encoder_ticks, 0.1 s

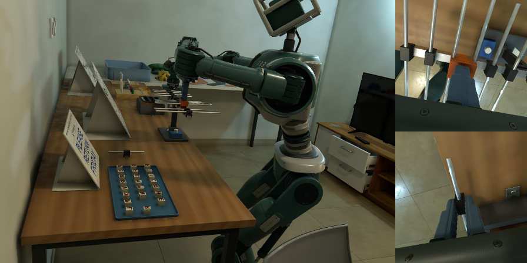R joints 90 61 -107 64 98 -75 -108, 505 -506 56, 0 -1 -100, 94 33 0, 13. L joints 97 4 -85 90 98 -95 108, 394 -71 213, 0 -2 -100, 36 -93 2, 0. Torso joints 352. Base. Camera 249 1318 509, 5 -95 -30, -99 -9 11
3072,2746,828,2772,3157,1197,822,13,3156,2091,1084,3069,3158,971,3278,0,352,0,0,2048

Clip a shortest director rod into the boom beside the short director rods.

3107,2808,835,2869,3144,1165,951,0,3155,2091,1083,3069,3157,972,3277,0,352,0,0,2048
